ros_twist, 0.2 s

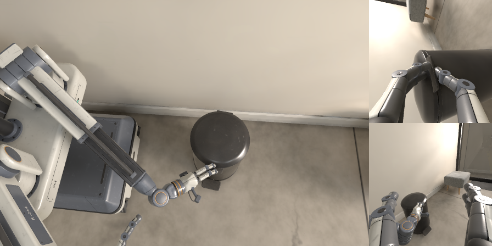R 538 -302 660, 75 66 -7, 66 -75 -4, 126, tips 0 -75 146, 12 74 147, -12 74 147. L 687 -38 359, 77 54 -34, -28 -19 -94, 7, tips 0 14 145, 12 -6 146, -12 -15 146. Camera 671 -233 1375, -11 36 -93, 99 10 -8

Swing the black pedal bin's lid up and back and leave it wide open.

right_twist: {linear: {x: 0.000, y: 0.000, z: 0.000}, angular: {x: 0.00, y: 0.00, z: 0.00}}
right_gripper: {position: 0.126}
right_thumb: {thumb_x: 0.000, thumb_y: 0.000, thumb_z: 0.000}
right_index: {index_x: 0.000, index_y: 0.000, index_z: 0.000}
right_middle: {middle_x: 0.000, middle_y: 0.000, middle_z: 0.000}
left_twist: {linear: {x: -0.001, y: 0.002, z: 0.014}, angular: {x: -0.02, y: -0.02, z: 0.02}}
left_gripper: {position: 0.000}
left_thumb: {thumb_x: 0.000, thumb_y: -0.006, thumb_z: -0.003}
left_index: {index_x: 0.000, index_y: 0.000, index_z: 0.000}
left_middle: {middle_x: 0.000, middle_y: 0.007, middle_z: -0.003}
